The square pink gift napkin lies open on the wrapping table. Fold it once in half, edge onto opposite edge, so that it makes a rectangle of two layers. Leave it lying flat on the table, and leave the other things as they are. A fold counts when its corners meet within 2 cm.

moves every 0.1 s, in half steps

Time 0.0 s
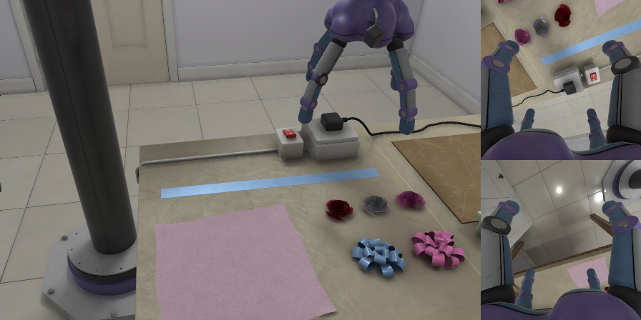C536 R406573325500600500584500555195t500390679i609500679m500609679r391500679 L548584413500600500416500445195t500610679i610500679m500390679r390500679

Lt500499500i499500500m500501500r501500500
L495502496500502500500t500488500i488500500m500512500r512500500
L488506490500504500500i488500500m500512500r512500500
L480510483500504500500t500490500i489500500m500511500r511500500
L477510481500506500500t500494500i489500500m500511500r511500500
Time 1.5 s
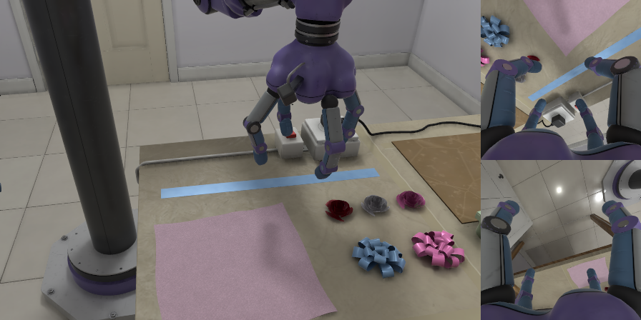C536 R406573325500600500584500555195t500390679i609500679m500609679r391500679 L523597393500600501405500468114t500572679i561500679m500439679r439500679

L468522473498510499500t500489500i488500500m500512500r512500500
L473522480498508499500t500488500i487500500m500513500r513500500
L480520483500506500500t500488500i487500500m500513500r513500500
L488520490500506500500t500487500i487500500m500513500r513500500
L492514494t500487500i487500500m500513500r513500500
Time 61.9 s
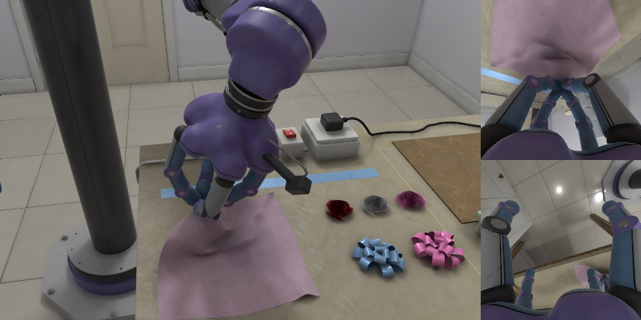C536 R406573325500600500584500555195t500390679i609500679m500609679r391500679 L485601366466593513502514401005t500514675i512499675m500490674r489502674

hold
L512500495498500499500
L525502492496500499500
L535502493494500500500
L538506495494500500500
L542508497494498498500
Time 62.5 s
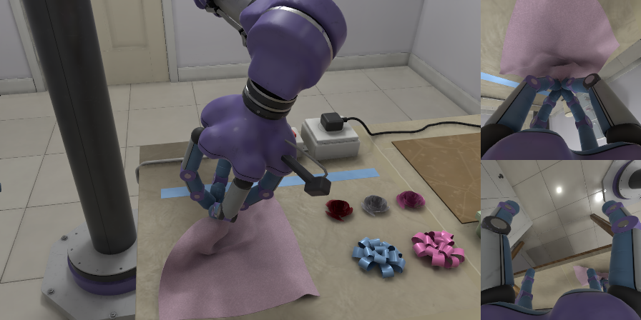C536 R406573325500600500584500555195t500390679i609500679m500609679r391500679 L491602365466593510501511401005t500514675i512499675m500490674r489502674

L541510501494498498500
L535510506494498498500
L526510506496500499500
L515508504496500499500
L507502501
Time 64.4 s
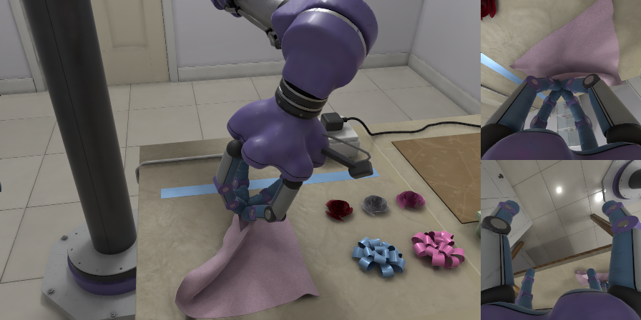C536 R406573325500600500584500555195t500390679i609500679m500609679r391500679 L501604366467594505542520412003t500514676i511499675m500491674r491502673

L507498504521446497500t500485491i479501485m500520486r518498487
L507498504518450497500i478501484m500521485r519498486
L506500502515458497500t500485490
L504500501513468498500
L502500501510476498500r519498487
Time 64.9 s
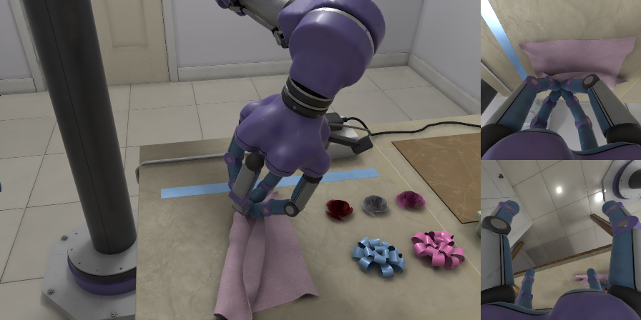C536 R406573325500600500584500555195t500390679i609500679m500609679r391500679 L502603366466594506575530441002t500513675i511499674m500491674r492502673

L502500501506486500500
Lt500487492i480501487m500518488r516498489
Lt500489493i483501489m500516490r513498491
Lt500495497i491501495m500508496r506498497
Lt500496498i493501496m500506497r504498498
hold
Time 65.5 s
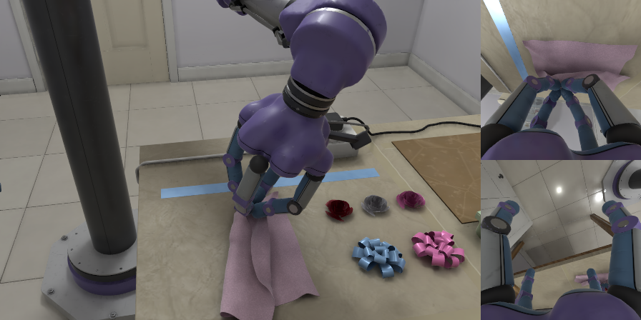C536 R406573325500600500584500555195t500390679i609500679m500609679r391500679 L502603367466594506578532446004t500514676i512499675m500490675r490502674

hold
L503500505498494499500
L508500512500488497500
L513502522503484497500t500494497i491501495m500509495r507498496
L515502523501480498500t500495497i492501496m500507496r506498497
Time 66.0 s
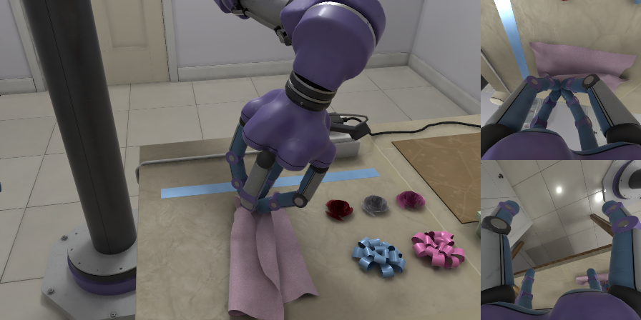C536 R406573325500600500584500555195t500390679i609500679m500609679r391500679 L504603370468595504584530454004t500514676i512499675m500490675r490502674

L515502526500478497500
L515502526500478497500
L513502522501482498500t500494497
L510502516503486500500
hold
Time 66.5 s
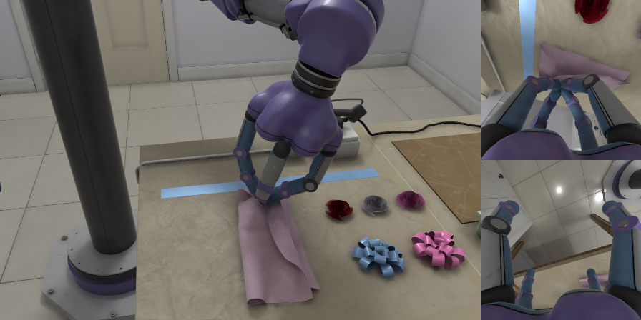C536 R406573325500600500584500555195t500390679i609500679m500609679r391500679 L508604375469595499591529469005t500514677i512499676m500490675r490502674

L502500501500498500500m500508496
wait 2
Li491501495
hold
L500500506
L499502510
L499502517
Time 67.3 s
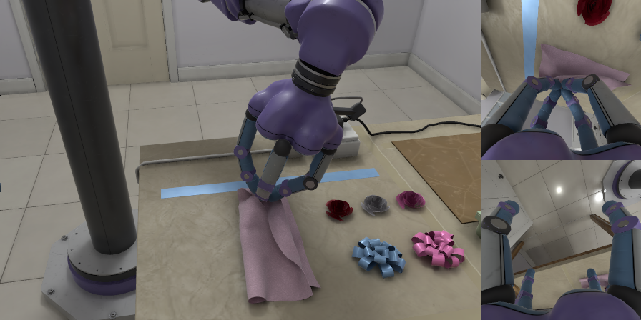C536 R406573325500600500584500555195t500390679i609500679m500609679r391500679 L508604376469595498591529469005t500514677i512499676m499490675r490502675

L497500521
L498500524502500501500
L498502527
L499500523
L497500519
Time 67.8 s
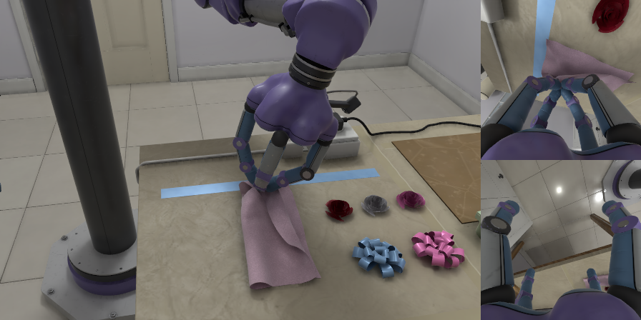C536 R406573325500600500584500555195t500390679i609500679m500609679r391500679 L507604382469595499591529469005t500514677i512499676m499490675r490502675

L499500510
hold
hold
hold
hold
hold
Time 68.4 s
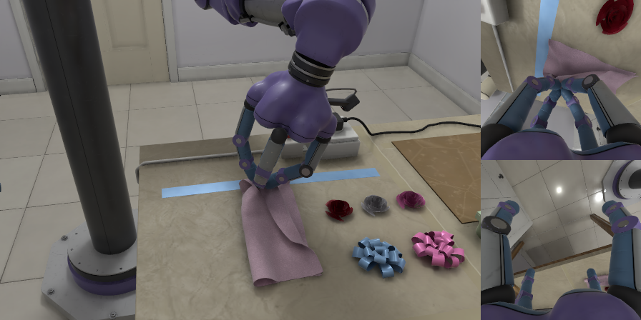C536 R406573325500600500584500555195t500390679i609500679m500609679r391500679 L507604384469595499590529469005t500514677i512499676m499490675r490502675

L502500501503490500500
L503502500506478500500
L506502500508470499500
L506502500511462499500t500492495i488501493m501511493r510498494
L508502499516452500500t500490494i485501491m501514491r513498492
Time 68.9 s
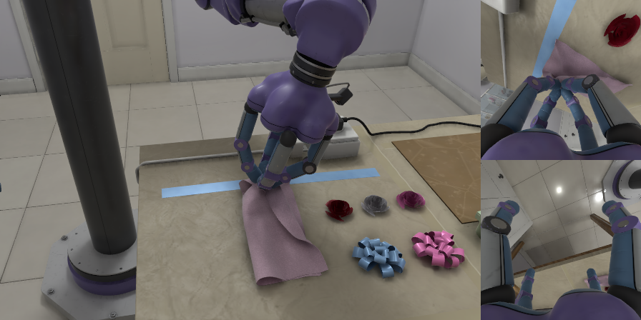C536 R406573325500600500584500555195t500390679i609500679m500609679r391500679 L508604384470595498595530491004t500514677i511499676m499490675r490502674

L508502499516446500500t500488493i483501489m501517489r515498490
L510502498516444500500t500486492i480501487m500519487r517498489
L508504499514444502500t500484490i477501484m500522485r519498487
L508502499514450502500t500483489i476501483m500523483r520498485
L506502500513456500500
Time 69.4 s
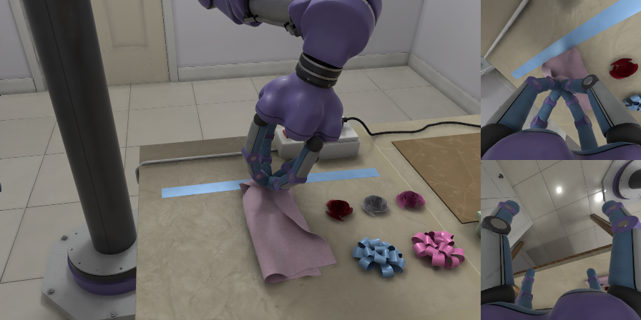C536 R407573325500600500584500555195t500390679i609500679m500609679r391500679 L511605383470595497586528542002t500513676i511499675m500490675r492502674

L504502498510466501500
L503502500507474501500m500523484r520498486
hold
L502500501500496500500t500486491i479501486m500520486r517498488
Lt500488493i482501489m500518489r515498491
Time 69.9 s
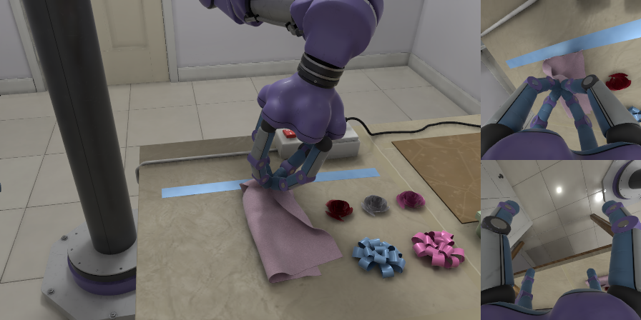C536 R406573325500600500584500555195t500390679i609500679m500609679r391500679 L511605383470595496576526560002t500513676i511499675m500490675r492502673

Lt500494496i490501494m500510494r507498496
Lt500495497i492501495m500508496r505498497
hold
Li491501495
hold
L498500499
L496500499497508500500
L493500499494520500500
L489500501491532498500
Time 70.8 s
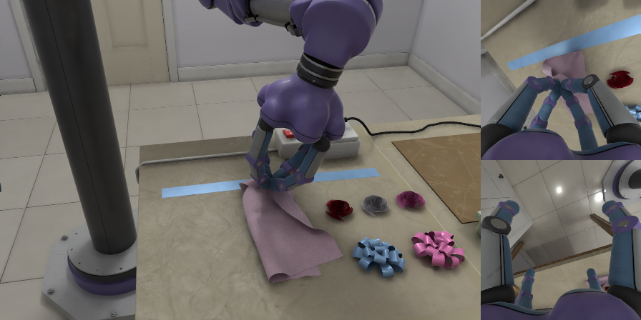C536 R406573325500600500584500555195t500390679i609500679m500609679r391500679 L511605383470595496580527554005t500514677i511499676m499489676r491502674

L486498498487542497500t500492496i490501494m501511494r508498496
L481498497484550497500t500490495i487501492m501514492r511498494
L480500499483554499500t500488493i483501489m501517489r514498491
L480500499484552500500t500486492i480501487m500520487r517498489
L483500499486548498500t500484490i477501485m500522485r519498487
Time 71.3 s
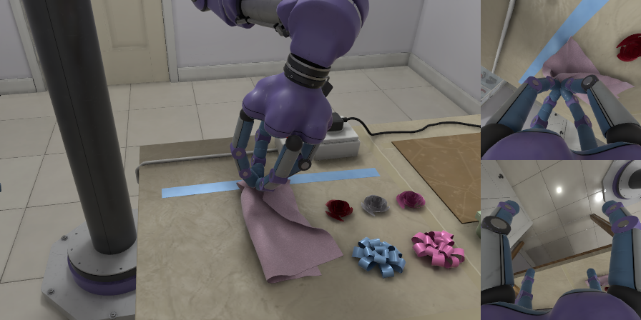C536 R406573325500600500584500555195t500390679i609500679m500609679r391500679 L506605383470595496595530509003t500513677i511499676m500490676r492502674

L486500498488538498500t500482488i475501482m500525482r522498484
L490500499491528498500
L496498499494516500500
L498500499497506500500
L500500500t500487492i481501488m500519488r516498490
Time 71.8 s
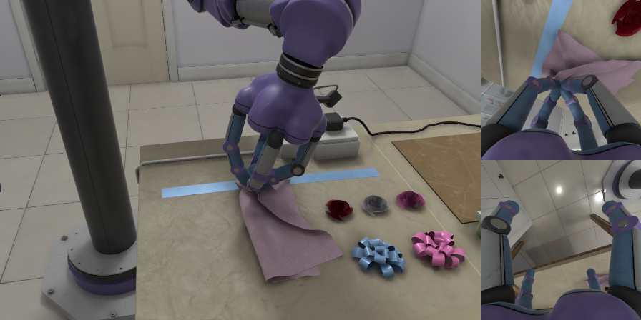C536 R406573325500600500584500555195t500390679i609500679m500609679r391500679 L504605382470595496595529486002t500513677i511499676m500490675r492502674

Lt500493496i489501494m500511494r508498496
Lt500494497i491501495m500509495r506498497
hold
Lt500493496r507498496
L502500501
L505506504501494498500
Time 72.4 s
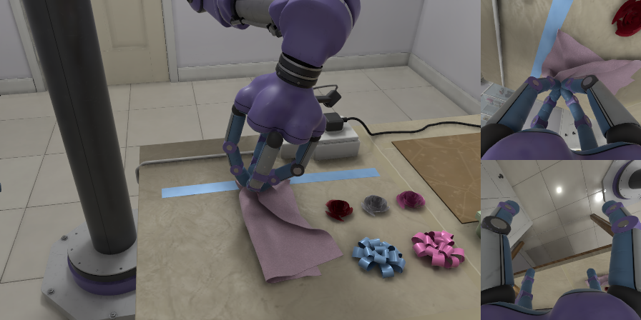C536 R406573325500600500584500555195t500390679i609500679m500609679r391500679 L504605382470595496595529486004t500514677i511499676m499490676r491502675

L509510505504488498500
L512516508505482497500
L516518509504478495500
L513518509503478497500
L512514508503484497500m501510494
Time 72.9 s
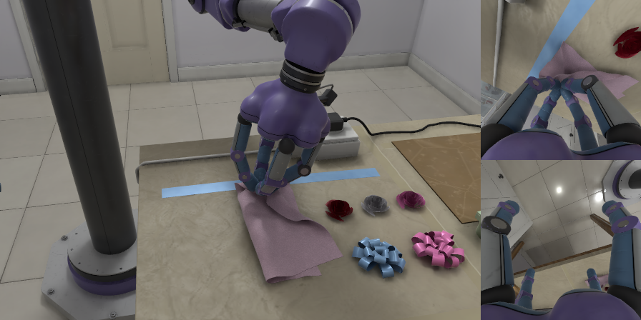C536 R406573325500600500584500555195t500390679i609500679m500609679r391500679 L507609384474596495596527502004t500513677i511499676m499490676r491502675

L507508504501492498500t500498498i497501497m501503497r501498498
Lt500509500i509501501m501490501r488498502
Lt500513501i517501502m501482502r481498503
Lt500515502i518500503m500483503r481499504
Lt500509502i512500502
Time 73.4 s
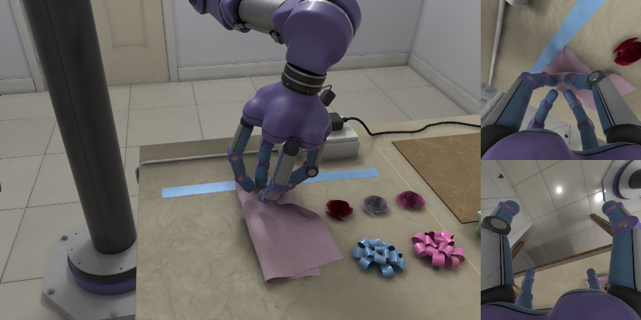C536 R406573325500600500584500555195t500390679i609500679m500609679r391500679 L508610385474597494596526506031t500526678i525500678m500475678r475500677

Lm500495501
hold
hold
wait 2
L500496500
L500494500
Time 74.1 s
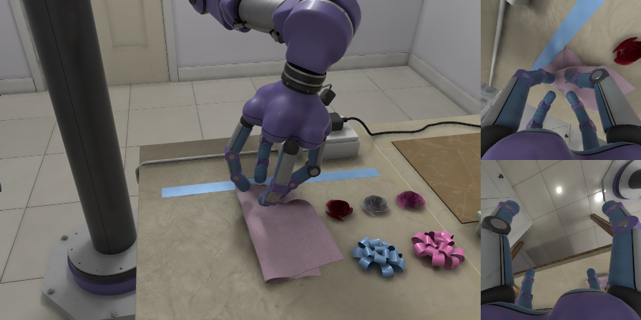C536 R406573325500600500584500555195t500390679i609500679m500609679r391500679 L508609385474597494596526506040t500530679i530500679m500470679r470500679

L500492500
L500492500
L500482500501498498500
L503470500501498496500
L508454496500500494500
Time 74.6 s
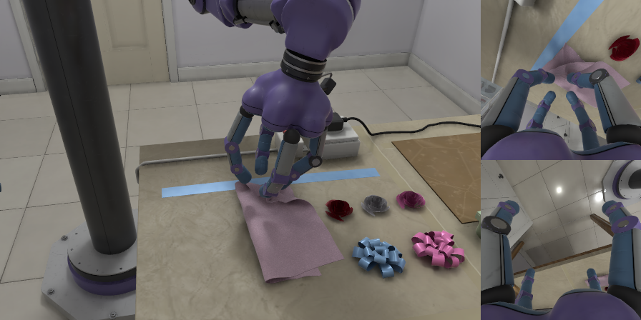C536 R406573325500600500584500555195t500390679i609500679m500609679r391500679 L509604385477597494597524507040t500530679i530500679m500470679r470500679

L516444493501500493500
L526440491499500492500
L530444489501500493500
L529456491501500493500
L523470491
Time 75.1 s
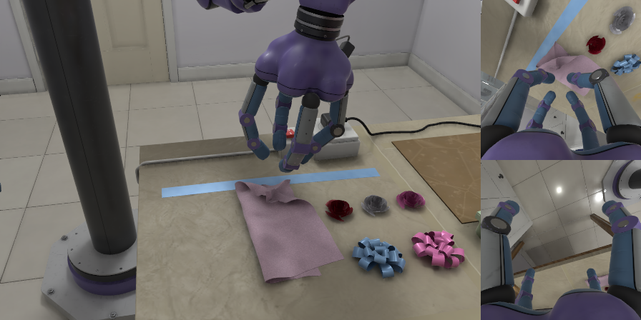C536 R406573325500600500584500555195t500390679i609500679m500609679r391500679 L516590382483598494598517507040t500530679i530500679m500470679r470500679

L512486495
hold
hold
hold
L505506491500504497500
L508512481500510497500
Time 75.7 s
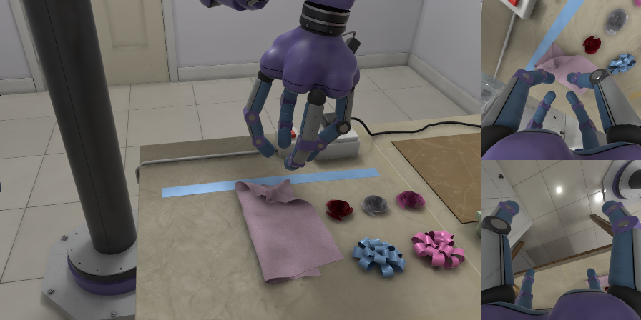C536 R406573325500600500584500555195t500390679i609500679m500609679r391500679 L517590381484599494598516506040t500530679i530500679m500470679r470500679

L512516473498514499500
L517522467497516497500
L521528460495520496500
L522534456494524495500
L522540456494524495500
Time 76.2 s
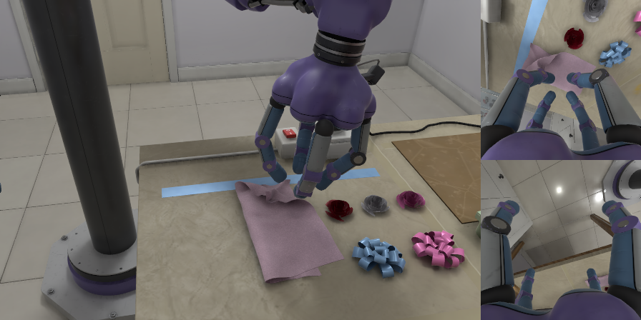C536 R406573325500600500584500555195t500390679i609500679m500609679r391500679 L522596372485599495598514488040t500530679i530500679m500470679r470500679

L521544460495524493500
L516542466495522493500
L511538475495518496500
L509534487495514496500
L506526492495510496500
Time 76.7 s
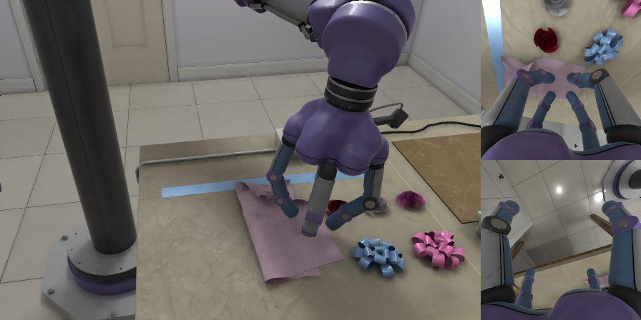C536 R406573325500600500584500555195t500390679i609500679m500609679r391500679 L526607364487599495595511470040t500530679i530500679m500470679r470500679

L503516497497506497500
hold
L500500500
hold
L500502500
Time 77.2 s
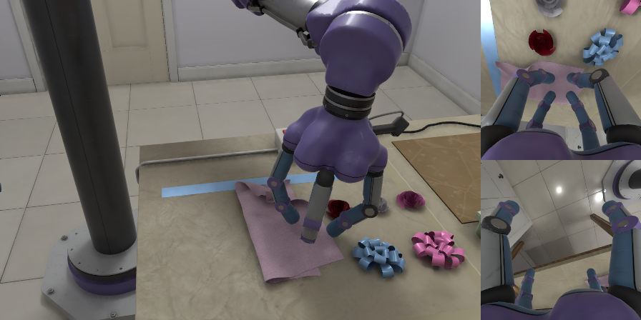C536 R406573325500600500584500555195t500390679i609500679m500609679r391500679 L526609364488599494594510467040t500530679i530500679m500470679r470500679

L502512501500504500500
L503522503500508500500
L502524501
L500518500
L500514500
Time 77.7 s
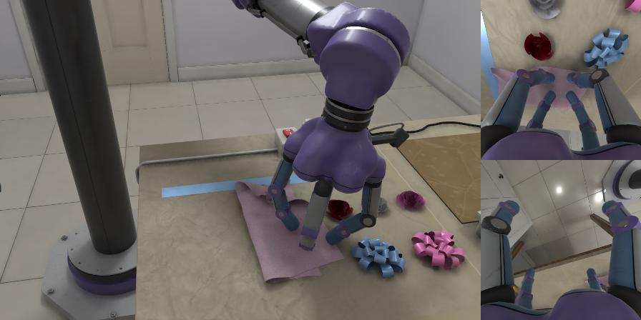C536 R406573325500600500584500555195t500390679i609500679m500609679r391500679 L526613364487599495593510464040t500530679i530500679m500470679r470500679

L502510501
hold
hold
hold
L500504500
hold
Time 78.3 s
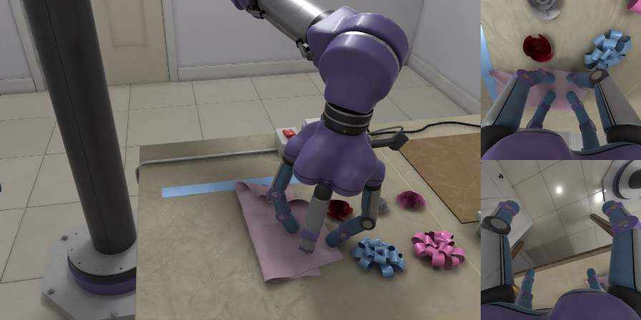C536 R406573325500600500584500555195t500390679i609500679m500609679r391500679 L526615364488599494593509464039t500529679i530500679m500470679r470500679

L499506502
Lt500501500
L497506500
hold
Li500500501
L499506502
Lt500502501
hold
Li502501501
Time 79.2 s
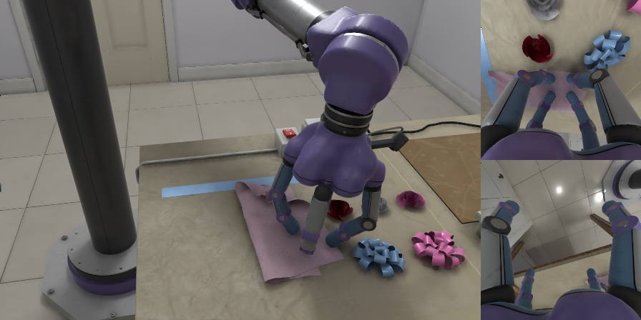C536 R406573325500600500584500555195t500390679i609500679m500609679r391500679 L526615364488599494593509464039t500529678i528500678m500470679r470500679

hold
Li501501501m500501500
Lt500497499i494500498m500507497r507500497
L500506503t500491496i486500493m500515493r514500493
L502506504t500484492i477500487m500524487r523500487
L503504503t500483491i475500485m500525485r525500486
L504502501i483500490m500517490
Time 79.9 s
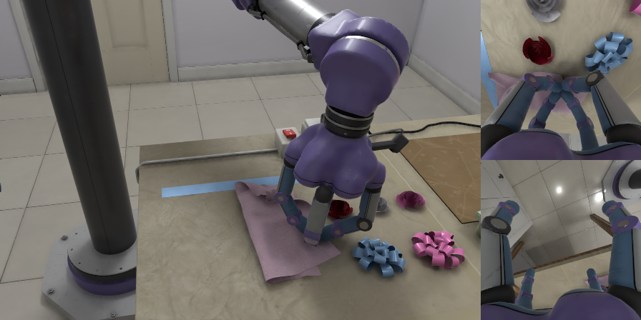C536 R406573325500600500584500555195t500390679i609500679m500609679r391500679 L527616364488599494593510464004t500514671i509501669m500490669r490501668

L500500500t500493497i489499494m500512494r511499495
Li489499494r511499495
Lt500493497i488499494m500513493r511499494
Lt500492496i487499493m500514492r512499493
Lt500491495i486499492m500514491r513498492
L498498499t500507507i510499509m500491508r490498509
L498494499t500506506i509499508
